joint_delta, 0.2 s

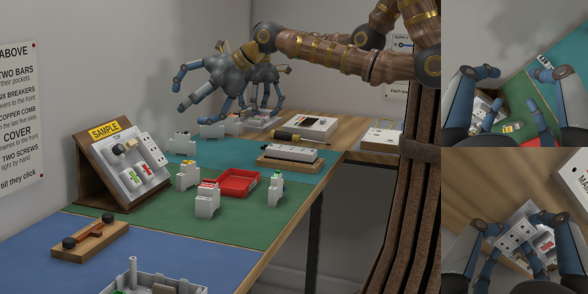R joints -25 22 26 75 -9 -94 -108, 687 -163 40, 1 0 -100, -31 95 0, 41, tips 0 -30 178, 55 0 179, 0 31 178, -56 0 178. L joints 10 -33 9 133 -4 -53 102, 462 419 182, 67 31 -67, 43 -90 1, 88, tips 0 54 179, 54 0 179, 0 -54 179, -54 0 179. Torso joints 578. Camera -685 1543 526, 65 -71 -28, -73 -68 3

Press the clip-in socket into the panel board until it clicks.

R500499500499500502500485t500515493i478499494m500478489r523499494 L500500500500500500500499t500500500i501500500m500500500r500500500
